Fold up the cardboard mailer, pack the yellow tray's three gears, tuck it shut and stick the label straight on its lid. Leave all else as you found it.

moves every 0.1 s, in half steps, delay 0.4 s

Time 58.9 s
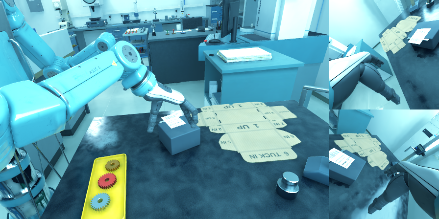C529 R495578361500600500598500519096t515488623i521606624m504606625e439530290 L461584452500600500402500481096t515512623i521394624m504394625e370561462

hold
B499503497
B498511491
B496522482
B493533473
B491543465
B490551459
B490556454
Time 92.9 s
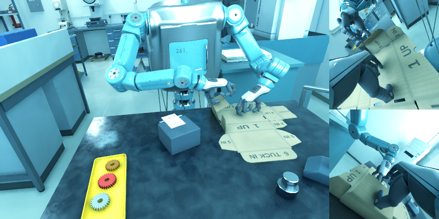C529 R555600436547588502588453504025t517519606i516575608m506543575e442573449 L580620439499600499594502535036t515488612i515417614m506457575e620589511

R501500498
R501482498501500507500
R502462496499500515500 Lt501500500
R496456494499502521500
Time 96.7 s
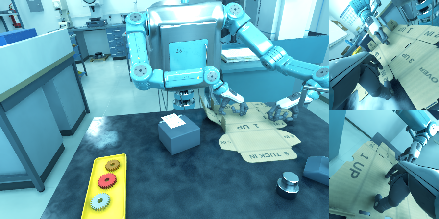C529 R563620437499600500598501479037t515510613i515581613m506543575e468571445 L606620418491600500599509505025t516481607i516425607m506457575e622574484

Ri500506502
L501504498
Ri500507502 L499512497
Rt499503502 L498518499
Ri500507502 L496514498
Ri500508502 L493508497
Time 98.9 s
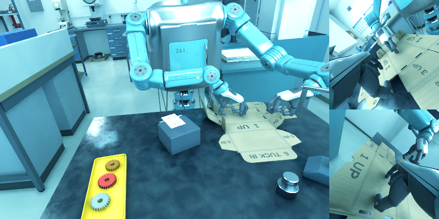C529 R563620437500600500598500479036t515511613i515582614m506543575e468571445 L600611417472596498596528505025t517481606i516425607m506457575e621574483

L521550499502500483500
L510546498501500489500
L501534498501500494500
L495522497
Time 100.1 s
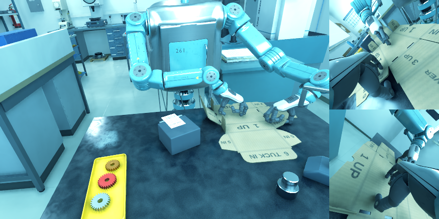C529 R563620437501600500598499479036t515511613i515583614m506543575e467571445 L601622417487599499599513505025t516481606i516425607m506457575e620575483

Ri500512502 L457484497
L455498496
L458512495
L462522495
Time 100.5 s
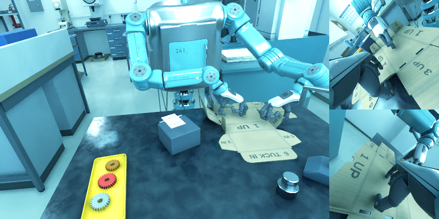C529 R563620437501600500598499479036t515511613i515583614m506543575e467571445 L596616416491600499600509505025t516482606i516425607m506457575e619576483

L473526496
L481526498
L490522497
L495516497
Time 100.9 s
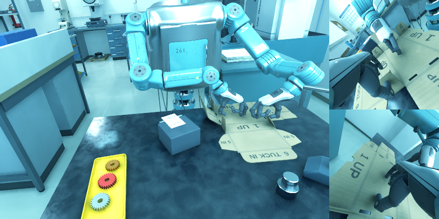C529 R563620437501600500598499479036t515511613i515583614m506543575e467571445 L586615416491600499600509505026t516482606i516425607m506457575e616578482

L497510496
hold
Rt499502500
hold
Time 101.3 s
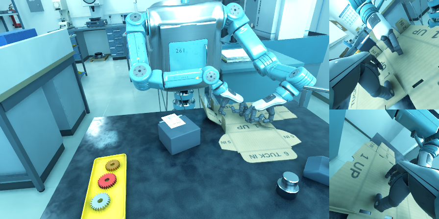C529 R563620437501600500598499479036t515512613i515583614m506543575e467571445 L581619415491600499600509505025t516481606i516425607m506457575e613579482

hold
Le513494500
Le527484500
Le531476500
Lt500501501e532474498
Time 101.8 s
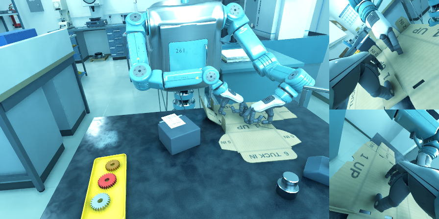C529 R563620437501600500598499479036t515512612i515583614m506543575e467571445 L581620415491600499600509505025t516481606i516425607m506457575e613580482

Le528474498
hold
Ri499512503
hold
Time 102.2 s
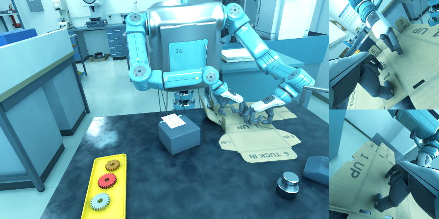C529 R563620437501600500598499479036t515512612i515583614m506543575e467571445 L581620415491600499600509505025t516481606i516425607m506457575e617577482

hold
Ri499513503 L517486497506500496500t500495499i500505500
L536470495512500493500
Rt499501500 L560478491518500491500i501505500
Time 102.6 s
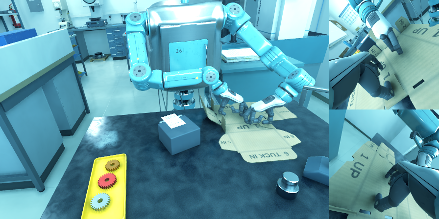C529 R563620437501600500598499479036t515512612i515583614m506543575e467571445 L581620415491600499600509505026t516482607i516425607m506457575e621573482

L573496491519500489500t501498500i501505500
L561504494515502492500i501505500
L540504499512502497500t500501500i500505500
L521502499t499504500i500505500
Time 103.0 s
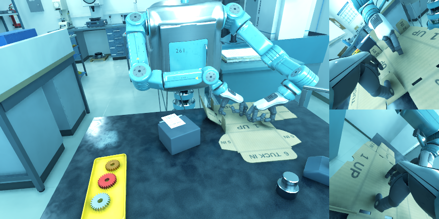C529 R563620437501600500598499479036t515512612i515583614m506543575e467571445 L584617415494600503600506505021t516479606i517428607m506457575e621571480

Ri499514502 Li500505500
L504502497i501505500
Rt500500501 Li501505500
Li500505500
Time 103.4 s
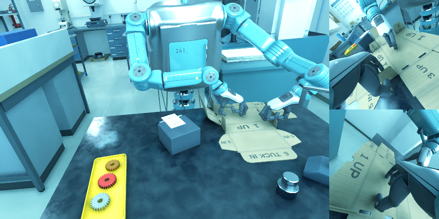C529 R563620437502600500598498479035t514512612i515582614m506543575e467571445 L596616415499599515600500504016t517477606i518434608m506457574e621565474

L503502499502500501500i500505500
Ri499514502 Li500505500
L504504497i500505500
Li500505500
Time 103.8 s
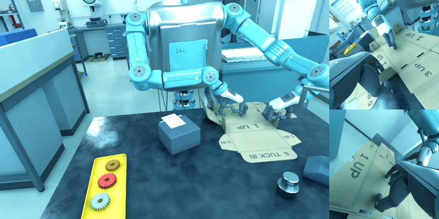C529 R563620437502600500598498479035t514512612i515582614m506543575e467571445 L597616415499599516600500504017t516481606i518440608m506457574e621565474

L504502497t500498500i500502499
Ri499515502 L504502497503500499500t501492498i501505496m500500498
Lt501496500i500502500m500499500
Rt500499500 L503504499t501495500
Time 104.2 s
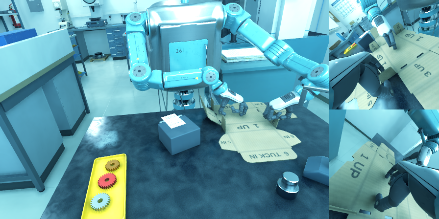C529 R563620437501600500598499479035t514512612i515583614m506543575e467571445 L597616415499599516600500504014t516481606i519445608m506457574e621565474

L504502500497500501500t501496501m500500501
L503498504487498500500
Rt499499501 L503496508474498499500t500495500
L503494512465500499500t500495500
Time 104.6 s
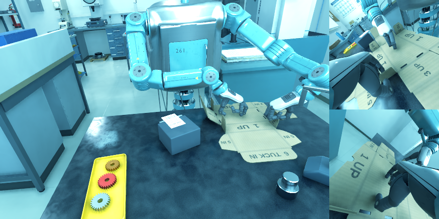C529 R563620437501600500598499479035t514512612i515583614m506543575e467571445 L598616415500599517600500504007t517475605i519449606m506457573e620564473

L501494512465500499500t500495500
L501494512465500499500t500495500e538510563
L501496512465500499500t500495500
L500496513465502499500t500499499i500501499
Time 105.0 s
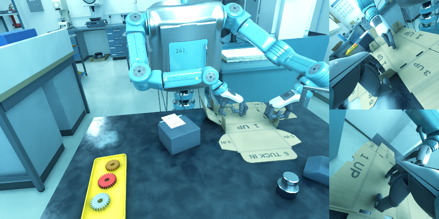C529 R563620437502600500598498479036t514512612i515583614m506543575e467571445 L598615415500600507600499505003t517471606i519449608m506457574e625567479

Ri499512502 L500498513467502500500t501494497i501507496m500500499
Ri499511502 L502498514466500501500t502489493i503512492m500500497
Ri499510502 L502500514464500500500t502485492i503514490
L502500514465500499500m500500497
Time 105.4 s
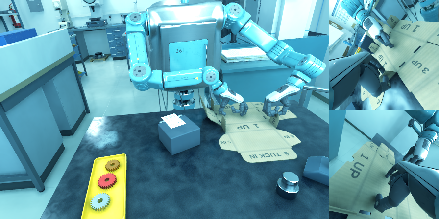C529 R563620437501600500598499479037t514512612i515585614m506543575e467571445 L598613417502598481600499505000t517465607i519448608m506457574e633570493

Ri500509503 L503502517466500497500t502485492i503515489m500500497
Rt500498501i499508503 L503502517466500497500m500500497
Rt501498501 L503504517465500499500m500500497
Ri499507502 L501506516465500499500i503515488m500500497
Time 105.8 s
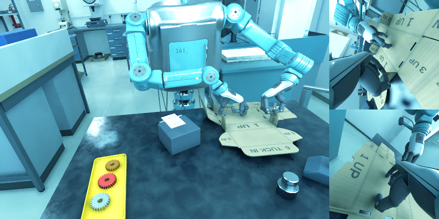C529 R563620437501600500598499479037t514512612i515586614m506543575e467571445 L597612419502590456600500505000t517464606i519449608m506457572e638571507

Ri499506502 L500506518465500499500
L500508518465500499500m500500497
Rt502498500i499505502 L503510517466500497500
Ri498505502 L501512516468500498500
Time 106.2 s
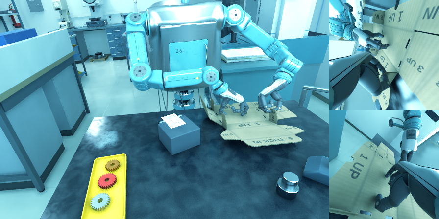C529 R564620437502600500598498479037t514512612i515586615m506543575e467571445 L597611422503575434600500505000t517463606i520449609m506457568e640571520

Ri498504502 L502512514470498499500m500499498
L504512511480498499500
Rt502499501
Ri499503502
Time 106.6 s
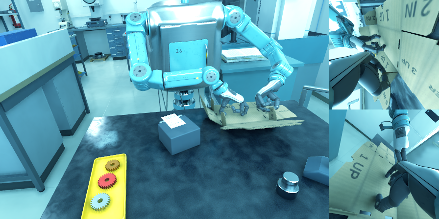C529 R564620437502600500598498480037t514512612i515586615m506543575e467571445 L597611424503558419600500504000t517463606i519450609m507457565e638573531

hold
Ri499502502
L503508504
Ri499501502 L503510508
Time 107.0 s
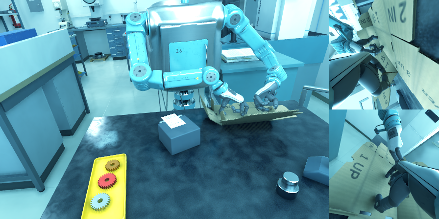C529 R564620437502600500598498480038t514511612i515585615m506543575e467571445 L597611426504542409600500505000t517463606i519449609m507456563e634577538

L503512508
Rt503500500 L501512507
Ri499500501 L501512507
hold
Ri499499502
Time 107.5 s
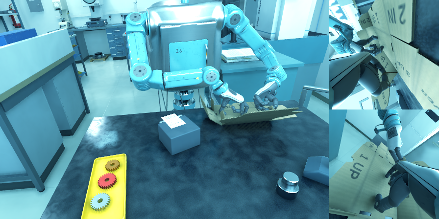C529 R564620437502600500598498480038t514511612i515585615m506543575e467571445 L597612427504542409600500505000t517463606i519449609m507456563e634576538

Ri499499502
Ri499498502
Rt501500501 L502512505
Rt501501501i499498502 L503514508504500500500
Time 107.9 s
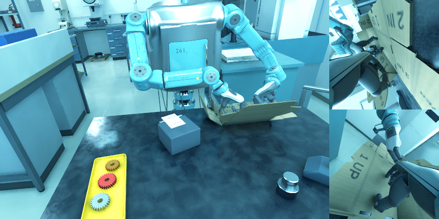C529 R564620437502600500598498480038t515511612i515585614m506543575e467571445 L597612428504542409600500505000t517463606i519449609m507456563e633577539

Ri499497502 L502516510506500501500
L502518510508500502500
L502518510509500500500
Ri500496501 L502518510509498500500
Rt501501500 L503520508508498502500
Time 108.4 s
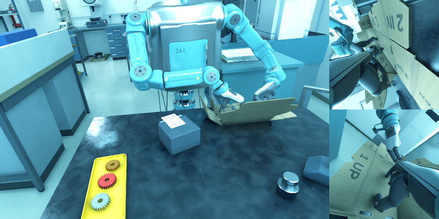C529 R564620437501600500598498480037t515511612i515585614m506543575e468571445 L597612428504542409600500505000t517463607i519449609m507456563e633576539

L503520508506500501500
Ri500495501 L502518505506500501500
Ri500495502
Ri499494502
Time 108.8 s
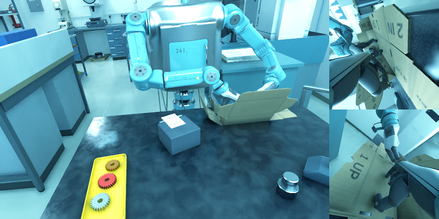C529 R564620437501600500598499480037t515511612i515585614m506543575e468571445 L597614430504546411600500505000t517463607i519449608m507456563e635575540

Rt500500501i500494502
L504512502t502489494i502512491
Lt501496498i501504497
Ri500494501 L503510504t500501500i500499500
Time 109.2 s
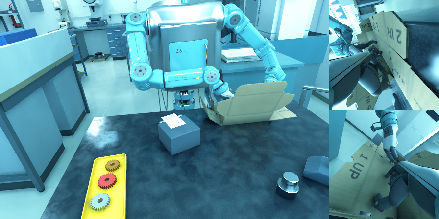C529 R564620437501600500598499480037t515512612i515584614m506543575e468571445 L597615431504548412600500505000t517463607i519449608m507456563e635574540

Lt500502500
Lt500502500i499498500
Ri501494501 Lt500504500i499495500m500500502
L500500500t500508501i498488500m500501506
L500496509t499512500i498487499m500502505e507488508
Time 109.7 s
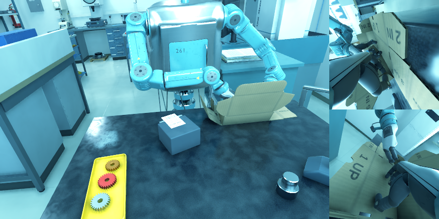C529 R564620437501600500598498479037t515512612i515584614m506543575e468571445 L597615431504548412600500505000t517464607i520449609m507456563e635574540

L499490520t497516500i498482499m500501507e512480517
Rt499500500 L500478533i499486499m500500506e517466528
L500468542502500501500t500506500i499491500
L502476537514500502500t501500500m500499503
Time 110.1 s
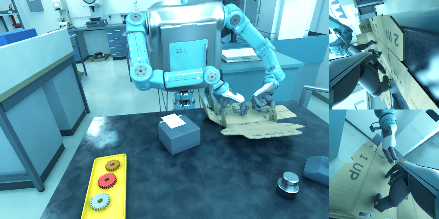C529 R564620437501600500598499479037t515511612i515583614m506543575e468571445 L597616432504549413600500505003t517468607i519443608m507456565e635574540

L506492525530500503500
L509500518536502504500
Ri501494501 L511502519538502505500
L509502518537500507500
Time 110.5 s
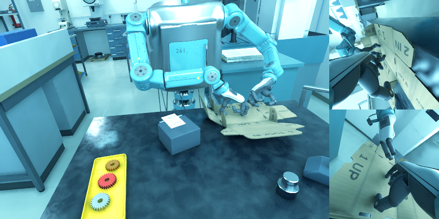C529 R564620437501600500598499479037t515511612i515583614m506543575e468571445 L597611439504549413600500505026t515483607i517426607m507457573e639567546

L509502518537500507500
L510502516536502504500
Rt498500501 L512502517536502504500
L512504517538500505500
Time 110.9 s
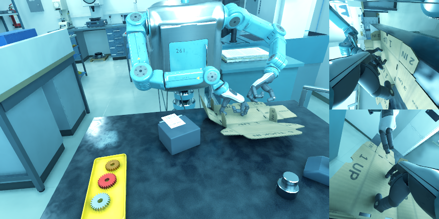C529 R564620437501600500598499479037t515511612i515583614m506543575e468571445 L599611444502568427600502504025t516481607i516425608m507456574e647554541

Ri500493501 L509504518538500505500
L510504516537502507500
Ri501493501 L510504516537502507500
Rt499501500 L510504516538502505500
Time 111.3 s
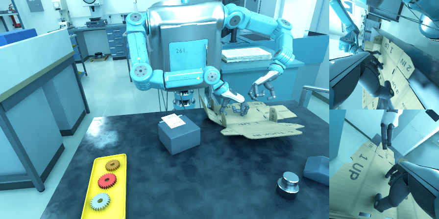C529 R564620437501600500598499479037t515511612i515583614m506543575e468571445 L601612449499585448600504505025t516481607i516425608m507456574e650549535

L508506515536500504500
L507512512533500505500
L507518512530502503500
L505534507517500502500
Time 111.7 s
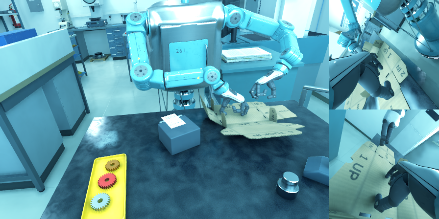C529 R564620437501600500598499479037t515511612i515583614m506543575e468571445 L603613454495596473600507505025t516481607i516425608m507456574e650551531

L503544504506500501500
Rt498500501 L500532500
L501512498
hold
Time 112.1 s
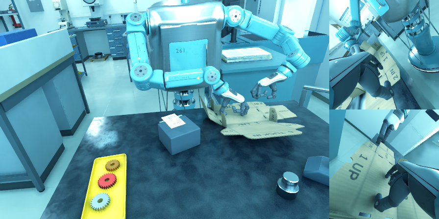C529 R564620437501600500598499479036t515512612i515583614m506543575e468571445 L604615459492600497599509507025t516481607i516425608m507456574e648556525

hold
L498510499
L496516498
L495512497
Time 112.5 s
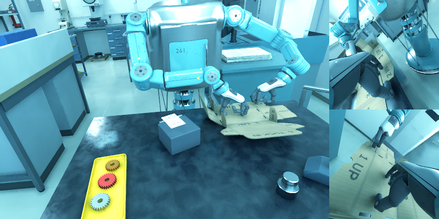C529 R565620437501600500598499479036t515512612i515583614m506543575e468571445 L604621459491600500599509507025t516481607i516425608m507456574e647560525

L493506497
L490504497
L489504499
Ri501493501 L492500498
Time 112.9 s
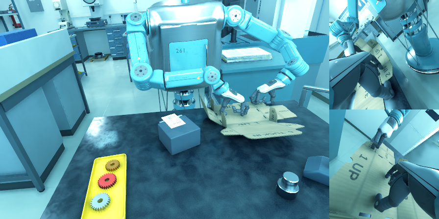C529 R565620437501600500598499479036t515512612i515583614m506543575e468571445 L604622459491600500599509507025t516481607i516425608m507456574e646561525

L496494498
L496488498501500503500
L495482497499500506500
L492476498499500511500t500499499
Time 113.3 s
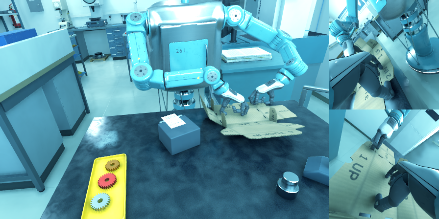C529 R565620437501600500598499479036t515512612i515583614m506543575e468571445 L603622459492600499599508507026t516482607i516425608m507456574e646561524

L489470499498500517500t500498498
L485466499499500521500
L479466497499500524500
L473468496499500524500t501498498
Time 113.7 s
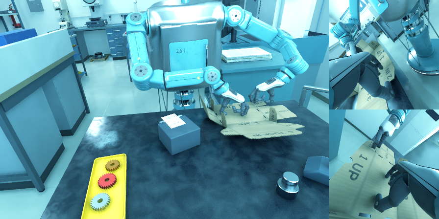C529 R565620437501600500598499479036t515511612i515583614m506543575e468571445 L602620459490600499599510507027t516483608i516425608m507456574e647560524

L472474498499502521500t500498499
Ri501494501 L496492500499502506500
L524512501502500487500
L536530500501500479500
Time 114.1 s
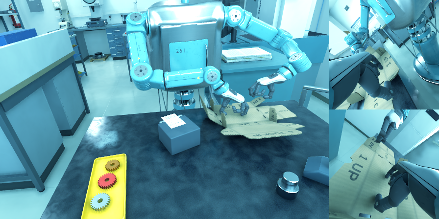C529 R564620437501600500598499479036t515511612i515582614m506543575e468571445 L599612459475597498596526507026t517482606i516425608m507456574e647559526

L531542500501500479500t500501501
L520548501502500483500
L507546499502500487500
L498534499
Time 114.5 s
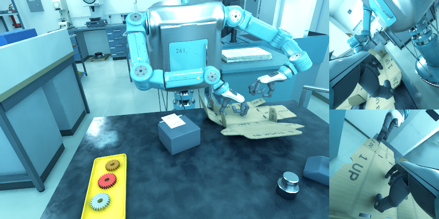C529 R564620437501600500598499479036t515511612i515583614m506543575e468571445 L600611459475597498597525506024t517480605i516425608m507456574e647559526

L493518497
Ri501495501 L487508498
L481504498
L475502497502500496500
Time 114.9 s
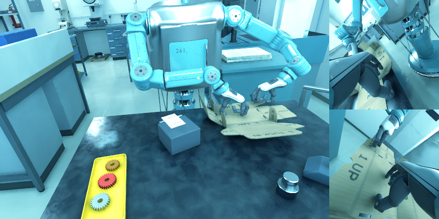C529 R564620437501600500598499479036t515511612i515583614m506543575e468571445 L604621459486599499599514506025t516481606i516425608m507456574e646561525

L472498498501498494500t500501501
L472482502501500494500
Rt498501500 L474464503500500496500e511480496
L469462500
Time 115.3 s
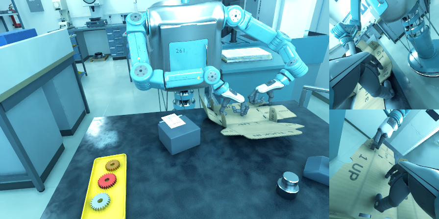C529 R564620437501600500598499479036t515511612i515583614m506543575e468571445 L601622459487599499599513506025t516481606i516425608m507456574e645562525

L461470497500500500500t500499499
L455484496
L452496494
L455510496
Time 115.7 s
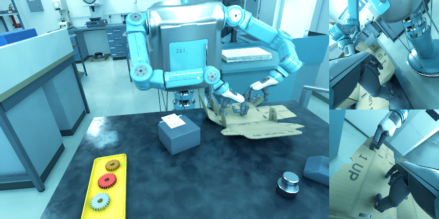C529 R564620437501600500598499479036t515511612i515583614m506543575e468571445 L595617459492600499599508507026t516482607i516425608m507456574e646561524

L462520495t499499499
L470524497
Rt499500501i500495502 L479524497
L487520498t501500500
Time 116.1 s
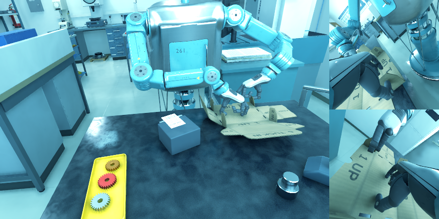C529 R564620437501600500598499479036t514512612i515583614m506543575e468571445 L585615459492600499599508507026t517482607i516425608m507456574e645563521

L492514498
Ri500496501 L496508498
hold
hold
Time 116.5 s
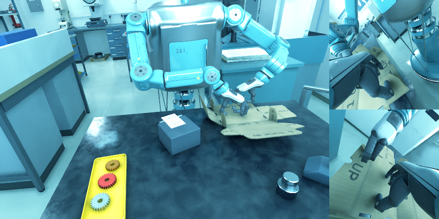C529 R564620437501600500598499479036t514512612i515583614m506543575e468571445 L580619459491600499599509507025t516481606i516425608m507456574e642568519

Ri501496501
Lt501501501
Le494510504
Lt500501501e486522506
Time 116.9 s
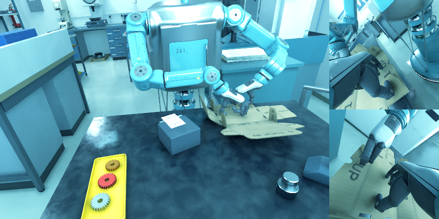C529 R564620437501600500598499479036t514512612i515583614m506543575e468571445 L579620459491600499599509507025t517481606i516425608m507456574e641569519

Rt500499501e498500499 Lt499499500i500502500e481524511
L513488502488498497500t500495500i501505500
L528472507473498491500
L549476513465498485500i500505500e537440562
L566492514465498485500i500505500e539426572
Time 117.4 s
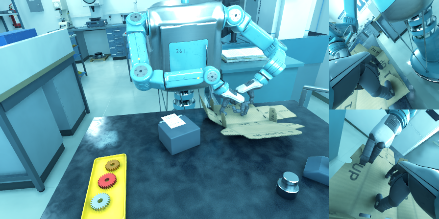C529 R564620437501600500598499479036t514512612i515583614m506543575e468571445 L579620459491600499599509507026t517482607i516425608m507456574e640572520

L559500511463498489500i500505500
L543506507464500492500t500497500i501505500
Ri501497502 L521502501462500495500t500497500i501505500
Ri500497502 L511502501463500498500t500496500i500505500
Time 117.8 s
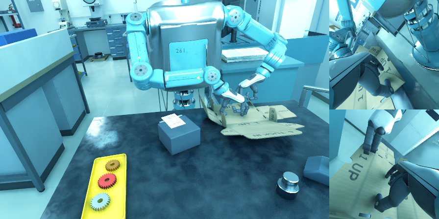C529 R564620437501600500598499479036t514512612i515583614m506543575e468570445 L587616460499598480600503507018t517477606i517431608m507456574e643566529

L506502501463500498500t500496500i500505500
L504502500463500498500t500496500i500505500
L502502501466500497500t501496500i501505500
L502502501470500497500t501496500i501505500
